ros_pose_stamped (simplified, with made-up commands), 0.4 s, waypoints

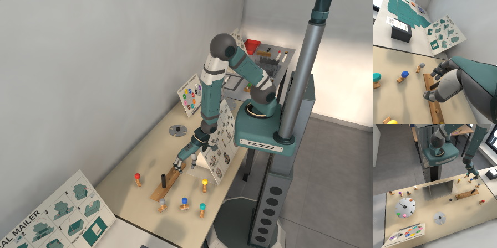R 332 279 186, -3 5 -100, 78 63 1, 44, tips 15 17 125, 24 76 126, 6 76 125. Base. Camera 59 1140 1139, 24 -76 -61, -95 -31 1
pose: {position: {x: 0.3316, y: 0.2792, z: 0.1863}, orientation: {x: -0.430, y: -0.902, z: -0.017, w: 0.022}}
gripper: {position: 0.0441}
thumb: {thumb_x: 0.0151, thumb_y: 0.0170, thumb_z: 0.1245}
index: {index_x: 0.0243, index_y: 0.0760, index_z: 0.1255}
middle: {middle_x: 0.0059, middle_y: 0.0763, middle_z: 0.1252}
base: {forward: 0.0000, left: 0.0000, turn_left: 0.000}

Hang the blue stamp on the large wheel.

pose: {position: {x: 0.3103, y: 0.3662, z: 0.1019}, orientation: {x: -0.312, y: -0.950, z: 0.001, w: 0.000}}
gripper: {position: 0.0442}
thumb: {thumb_x: 0.0153, thumb_y: 0.0169, thumb_z: 0.1238}
index: {index_x: 0.0242, index_y: 0.0762, index_z: 0.1248}
